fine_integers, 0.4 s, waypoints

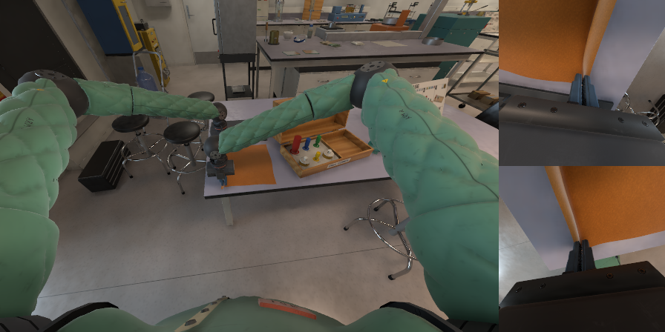R 613 116 19, 1 -3 -100, 9 -100 3, 4. L 868 142 19, 0 -3 -100, -9 100 -3, 4. Base. Head 0 46. Camera 147 1 618, 69 0 -72, 0 -100 0
61322,11580,1871,31100,1378,59,357,86762,14182,1890,-1487,31374,-466,379,0,0,0,-11,7984

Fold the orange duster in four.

60613,15135,4887,29912,1330,167,0,86018,17687,4954,-1471,31180,-2310,0,-2,0,1,-19,7983
